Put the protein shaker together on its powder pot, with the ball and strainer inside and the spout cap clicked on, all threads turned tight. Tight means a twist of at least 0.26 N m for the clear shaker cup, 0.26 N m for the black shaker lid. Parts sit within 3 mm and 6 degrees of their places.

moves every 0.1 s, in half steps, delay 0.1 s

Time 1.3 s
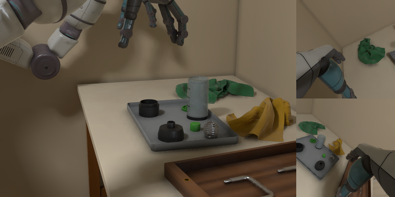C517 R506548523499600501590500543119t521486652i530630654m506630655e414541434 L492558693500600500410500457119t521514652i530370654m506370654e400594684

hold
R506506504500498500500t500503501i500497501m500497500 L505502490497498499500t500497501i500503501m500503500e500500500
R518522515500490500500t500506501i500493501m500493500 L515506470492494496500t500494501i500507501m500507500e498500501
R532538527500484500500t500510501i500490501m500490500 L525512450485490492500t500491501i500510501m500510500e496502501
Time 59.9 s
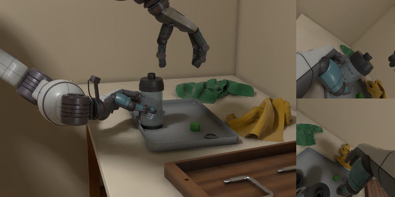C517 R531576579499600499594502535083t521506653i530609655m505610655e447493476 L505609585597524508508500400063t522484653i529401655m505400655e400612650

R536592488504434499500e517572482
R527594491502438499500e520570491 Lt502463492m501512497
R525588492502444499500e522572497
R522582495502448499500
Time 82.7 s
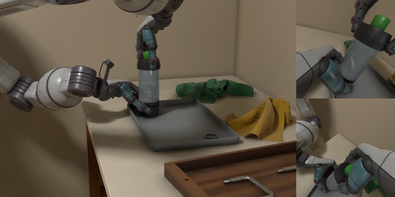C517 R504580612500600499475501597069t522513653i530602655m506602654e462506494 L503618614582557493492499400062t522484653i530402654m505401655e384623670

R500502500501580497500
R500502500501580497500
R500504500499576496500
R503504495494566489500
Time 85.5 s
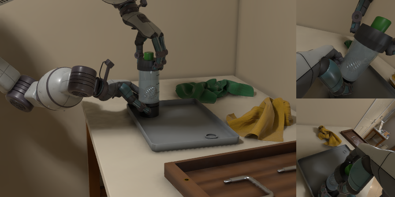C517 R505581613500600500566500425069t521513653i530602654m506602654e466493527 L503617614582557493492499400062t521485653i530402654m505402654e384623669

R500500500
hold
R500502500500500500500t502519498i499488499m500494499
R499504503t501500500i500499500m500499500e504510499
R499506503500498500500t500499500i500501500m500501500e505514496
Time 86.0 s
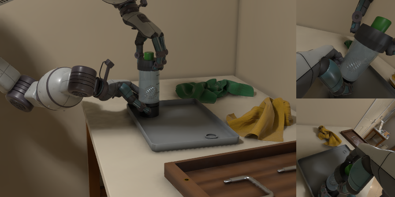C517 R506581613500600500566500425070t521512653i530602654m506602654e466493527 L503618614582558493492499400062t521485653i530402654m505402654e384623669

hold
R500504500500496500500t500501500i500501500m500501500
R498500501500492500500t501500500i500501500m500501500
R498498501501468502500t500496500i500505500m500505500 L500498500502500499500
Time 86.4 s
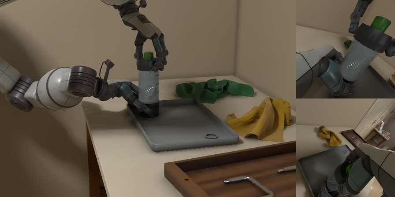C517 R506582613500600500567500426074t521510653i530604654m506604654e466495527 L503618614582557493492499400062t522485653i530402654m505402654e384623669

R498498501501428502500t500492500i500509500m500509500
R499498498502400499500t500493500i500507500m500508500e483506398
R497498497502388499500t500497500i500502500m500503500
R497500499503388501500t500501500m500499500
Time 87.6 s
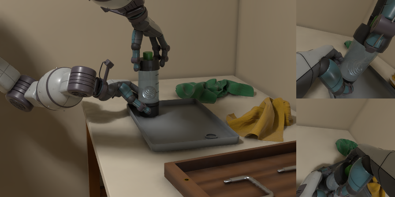C517 R504581613500600499557501582087t521504653i530611654m506612654e455496488 L503617614582557494492500400062t521485653i530402654m505402654e384623670

R500500500503440501500
R498500501501438502500
R497500499501436502500
R500500500501434502500
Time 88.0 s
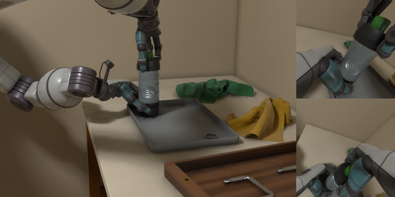C517 R504581613500600499517501599087t521504653i530611654m506612654e459506487 L503617614582557494492500400062t521485653i530402654m505402654e384623669

R500500500501428502500
R500500500501418502500
R500500500499410503500
R500500500499398503500
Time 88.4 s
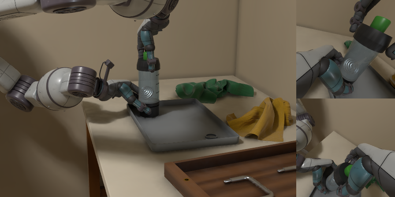C517 R504581612501600500464500593087t521504653i530611654m506612654e465515495 L503617614582557494492500400062t521485653i530402654m505402654e384623669

R501500502499390503500
R501500502498388501500
R501500502496388501500e529514619
R500498500496386501500
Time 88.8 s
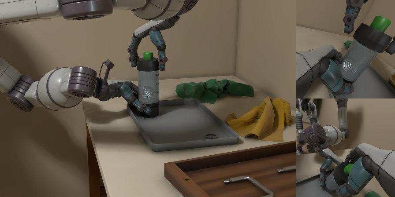C517 R505581612501600501409500541087t521504653i530611654m506612654e471519517 L503618614582557494492500400062t521485653i530402654m505402654e384623669

R501500502496406501500
R499498503496450499500
hold
hold
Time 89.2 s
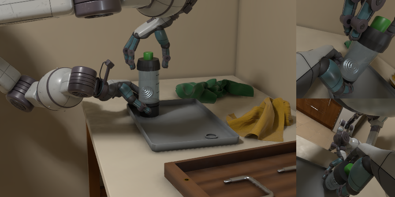C517 R505581612500600501400500491087t521504653i530611654m506612654e473519528 L503618614582557494492500400062t521485653i530402654m505402654e384623669

hold
Rt500504500i500496500m500497500
R501500502t500507500i500493500m500493500
Rt500510500i500490500m500490500
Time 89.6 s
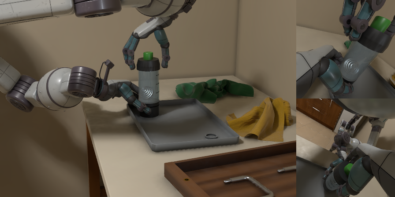C517 R505581612501600500400501490083t521506653i530609654m506610654e473519529 L503617614582557494492500400062t521485653i530402654m505402654e384623669

Rt500511500i500489500m500489500
Rt500499500i500499500m500489500
R500502500t500505500i500497500m501500500
R500504500t501519499i500489500m500498499
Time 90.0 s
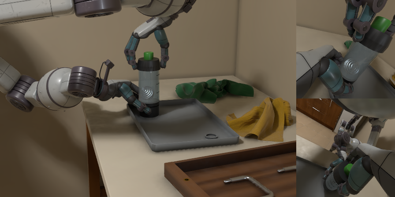C517 R505581612501600500400500490071t521510653i530603655m506600655e473519529 L503617614582557494492500400062t521485653i530402654m505402654e384623669

R500506500t502534496i500481498m500494498
Rt502536494i500477497m500490498
Rt503536494i500475497m500488498
R500506500500514500500
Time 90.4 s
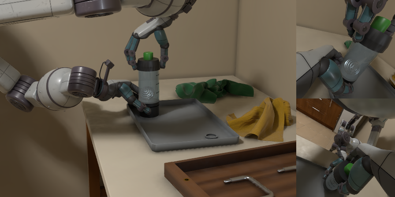C517 R505582612501600500400501490069t521513653i530603655m506601654e473519529 L503618614582557494492500400062t521485653i530402654m505402654e384623669

R498506501500542500500
R497506499500568500500
R499506496502578499500
R499506498503580501500
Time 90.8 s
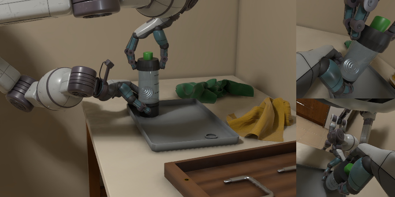C517 R504582612501600499401501516068t521513653i531603655m506601654e472519523 L503617614582557494492500400062t521485653i530402654m505402654e384623670

R500506500503580501500
R500504500503580501500
R498504501502580499500
R498506501502580499500
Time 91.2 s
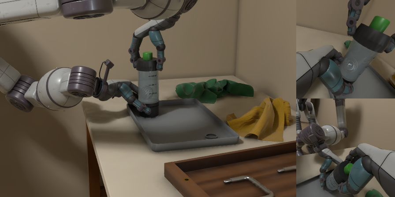C517 R504582612500600499425501567068t520513653i531603655m505600654e469517507 L503617614582557493492500400062t521485653i530402654m505402654e384623670

R498506501502580499500
R500504500502580499500
R500504500502580499500
R500506500504580499500
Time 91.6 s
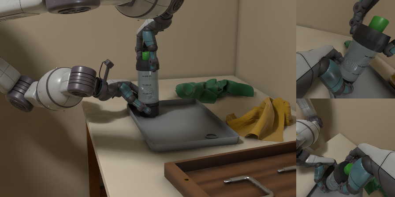C517 R504582612500600498473502596068t520513653i531603655m505600654e463512493 L503617614582557493492500400062t522485653i529402654m505402654e384623670

R498506501504580499500
R498504501502578499500t505536494i498476497m501489498
R500504500499576496500
R502506499498572494500
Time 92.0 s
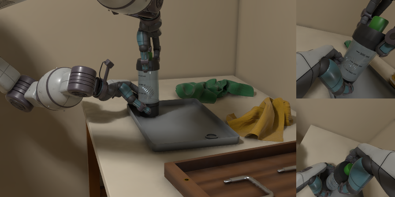C517 R504582613499600499529501596068t520513653i530602655m506600654e457499488 L503617614582557493492500400062t522484653i529402654m505402654e384623670

R499506498498574494500
R498504501500582500500 Lt501463492m501514497
R501504502503588501500
R503504503502588499500
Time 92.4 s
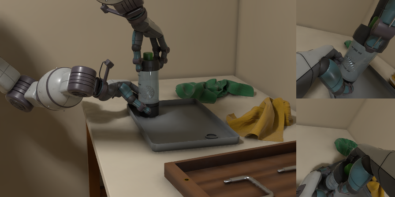C517 R504582613499600499578501562068t520513653i529603655m506600654e452479499 L503617614582557493492500400062t522484653i529402654m505402655e384623670

R503506501499584498500
R501506502499580498500
R501506502499580498500
R503506501498580501500
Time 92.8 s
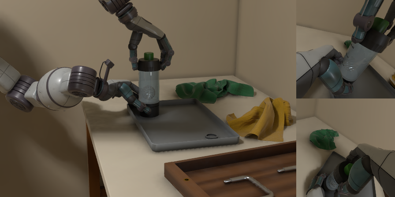C517 R505582613499600501599501515068t520513653i529603655m506600654e453474509 L503617614582557493492500400062t521484653i529402654m505401655e384623670

R503506503498580501500
R501506504497578499500t506537494
R500506500497580499500 L499500498
R500508500500580500500
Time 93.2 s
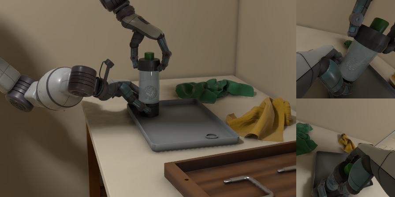C517 R505582613500600501592501460068t520513653i529603655m506601654e458479522 L503617614582557493492499400062t521484653i529401654m505401655e384623670

R501508502500566500500
R501508502498536501500
hold
R500506500
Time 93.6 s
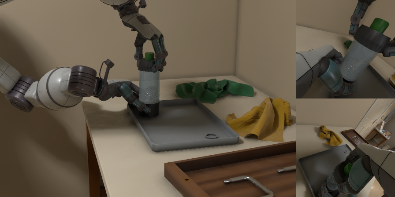C517 R505582613500600501566500425068t520513653i529603655m506601654e466494527 L503617614582557493492500400062t521484653i530401655m505401655e384623670

hold
R500500500
hold
hold
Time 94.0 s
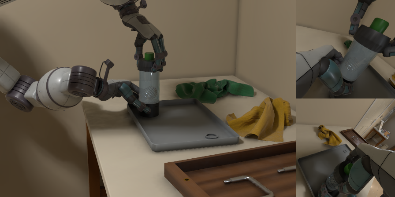C517 R505582613500600500566500425068t520513653i529603655m506601654e466494527 L503617614582557493492500400062t521484653i530401655m505401655e384623670

hold
R500500500500500500500
hold
hold
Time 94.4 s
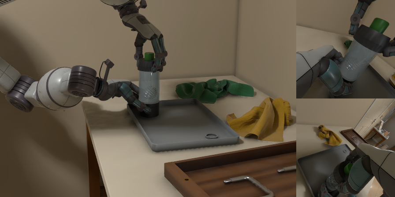C517 R505582613500600500566500425068t521513653i529603655m506601654e466494527 L503617614582557493492500400062t521484653i530401655m505401655e384623670

hold
R500500500500500500500t507536493m500489498
hold
hold
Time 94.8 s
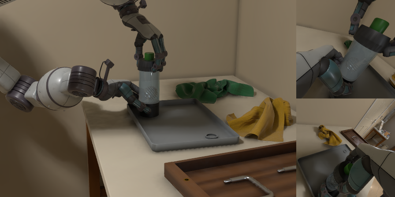C517 R505582613500600500567500425068t522513653i529603655m505601654e466494527 L503617614582557493492500400062t521484653i530401655m505401655e384623670

hold
R501504502t504530495i500478497m501490498
R503506501t501513499i500491499m500496499e504512501
R503506501500500500500t500500501i500501500m500501500e506516498
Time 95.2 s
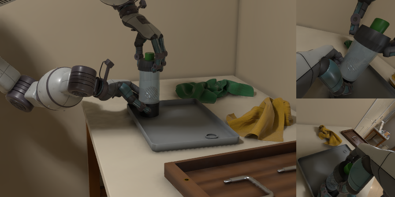C517 R505582613500600500567500425069t522513653i530603655m505601654e466495527 L503617614582558493492500400062t521484653i530401655m505401655e384623670

R501506502500498500500t501500500e503508497
R501504502500494500500t501500500i500501500m500501500
R501502502500486500500t501500500
R500500500501456502500t501499500i500502500m500502500
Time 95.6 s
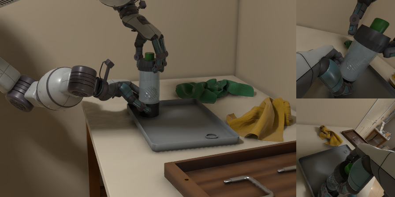C517 R505583613500600500569500428073t521511653i529606655m505603654e466495526 L503617614582557493492500400062t522484653i530401654m505401655e384623669

R498500501501426502500t501494500i500506500m500506500
R497498499502410499500t500491500i500509500m501510500e484506406
R497498499502406499500t499494500i500505500m501507500
R497500499502404499500t499498500i500501500m501503500
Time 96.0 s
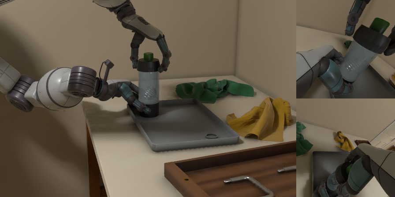C517 R505583613499600500593500464084t522505653i530611655m505609654e464495515 L503617614582557494492500400062t521484653i530402654m506401655e384623669

R498498501503406501500t499501500i500498500m500499500e478532396
R497500499503408501500
R499500498503410501500t500501500
R499498498503416501500t500501500e475502443
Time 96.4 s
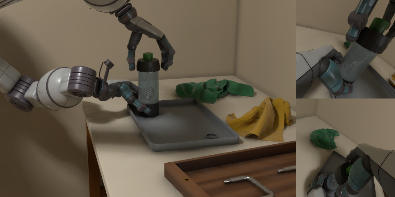C517 R505583613499600499593501537087t521504653i530612655m506611654e460501492 L503617614582557494492500400062t521484653i530402654m506401655e384623670

R499498498503424501500e477484461
R499498498503438501500e483480480
R502498499503464501500 Lt503464493
hold
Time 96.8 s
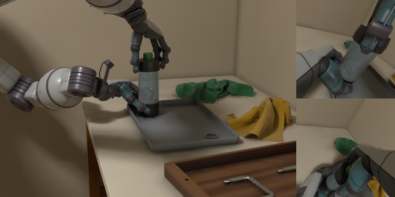C517 R504583613500600499564501577087t521504653i530611655m506611654e456498488 L503617614582557494492500400062t521484653i530402654m506401655e384623670

hold
hold
Rt500503500i500498500m500497500
Rt500506500i500494500m500494500
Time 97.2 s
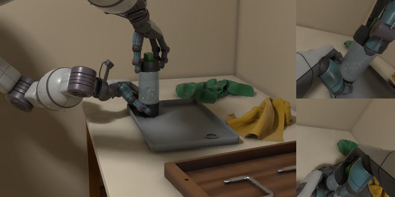C517 R504583613499600499562501578087t521504653i529611655m506611654e456498487 L503617614582557494492500400062t521484653i530402654m506401655e384623670

Rt500509500i500491500m500491500
Rt500511500i500490500m500490500
Rt500499500i500490500m500489500
Rt500502500i500499500m500499500
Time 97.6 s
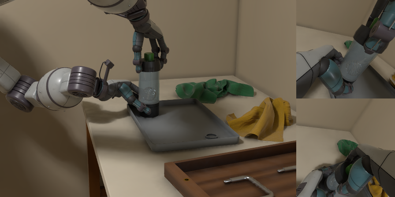C517 R504583613499600500562501578072t521511653i529603655m506603654e456498487 L503618614582557494492500400062t521484653i530402654m506401655e384623670

R500502500t501517499i500493499m500497499
R500504500t502533497i500487499m500495499
R500506500t502537495i500480498m501490498
R500506500m501489498
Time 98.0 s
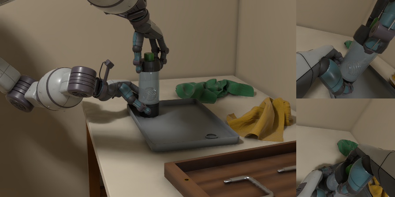C517 R504583613499600500562501578070t521512653i530601654m505602654e456499487 L503618614582557494492500400062t521484653i530402654m506401655e384623670

Rt502536494i500477497m501486498
R500506500
R500506500500510500500
R500508500500536500500
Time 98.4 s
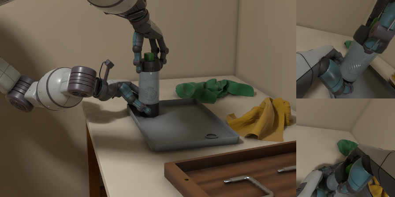C517 R504583613499600500562501578069t521512653i531601655m506602655e456499487 L503618614582557494492500400062t521484653i530402654m506401655e384623669

R500506500500564500500 Lt504464492
R501506502499578498500
R503506501499580498500t506537493m500486497
R503506501497576499500
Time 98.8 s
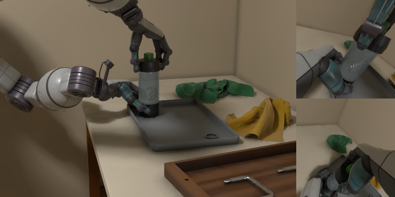C517 R504583613499600501587500550069t519512653i531600655m506602655e457493493 L503618614582557493492500400062t521484653i530402654m506401655e384623670

R504506499498566501500
R502506499497556499500
R502506499497550499500
R500506500498550501500
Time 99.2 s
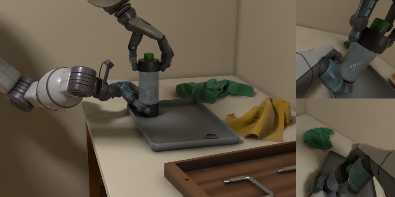C517 R505583613500600501600500501069t520512653i531601655m506602654e459487508 L503618614582557493492500400062t521484653i530402654m506401655e384623670

R502506499500550500500t507537494i498478496
R502506499500548500500
R499506498498536501500
R499504498498526501500
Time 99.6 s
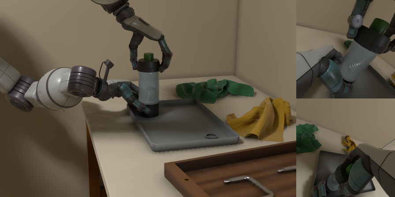C517 R505583613500600502596501472069t518512653i531600655m506602654e460485515 L503618614581558493491500400062t521484653i530402655m506401655e384623670

R500500500500500500500t510537494 L500500500500500500500
hold
hold
hold
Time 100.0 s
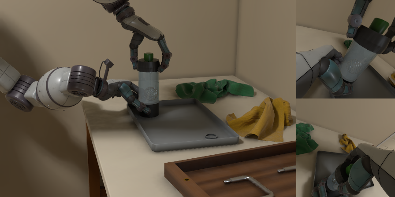C517 R505583613500600501595501469069t521512653i530600654m506602654e460485517 L503617614581558492490500400062t521484653i530402655m506401655e383623670

hold
hold
Lt505469495i499519498m500514497
Lt505473496i499517498m500513497
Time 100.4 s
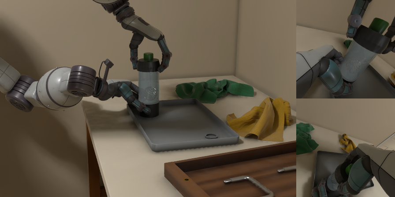C517 R505583613500600501595501468069t521512653i530600654m506602654e460485517 L503617614581558492490499400062t521484653i530402655m506401655e383623670

Lt505476497i499515498m500512497
Lt504477497i499514498
Lt504479497i500513498m500511497
Lt504479498m501510498
